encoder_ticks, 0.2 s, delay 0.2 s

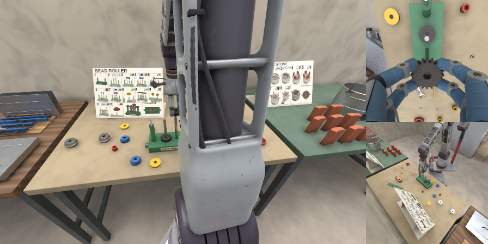R joints 44 8 118 -1 54 3, 607 -299 195, -1 0 -100, 68 -73 0, 28, tips 20 -21 146, 18 23 146, -18 23 146, -18 -22 146. Torso joints 344. Head -56 37. Camera 283 118 530, 45 -66 -60, -82 -57 0
2552,2142,3393,2040,2660,2082,28,20,-21,146,18,23,146,-18,23,146,-18,-22,146,344,1417,2469

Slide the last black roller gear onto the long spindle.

2547,2157,3409,2042,2630,2087,13,19,-1,138,19,-9,131,-17,-8,132,-17,9,132,344,1418,2469
